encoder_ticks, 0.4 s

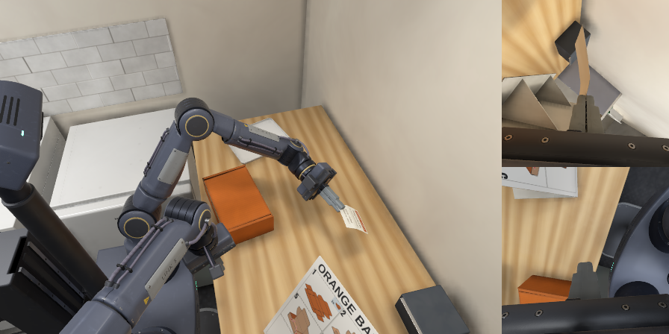R joints -48 4 5 112 -18 75 -52, 273 -34 203, 14 3 -99, -92 -36 -14, 0. L joints -2 38 -12 85 -100 -64 1, 617 83 186, 40 -90 -19, 58 9 81, 0. Torso joints 501. Base. Camera 323 -433 933, 8 69 -72, 98 -18 -6
1497,2091,2110,3324,1840,2901,1452,0,2024,2482,1906,3013,907,1321,2065,0,501,0,0,2048

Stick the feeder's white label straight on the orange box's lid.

1497,2091,2110,3324,1840,2901,1452,0,2096,2349,1874,3194,892,1258,2015,0,501,0,0,2048
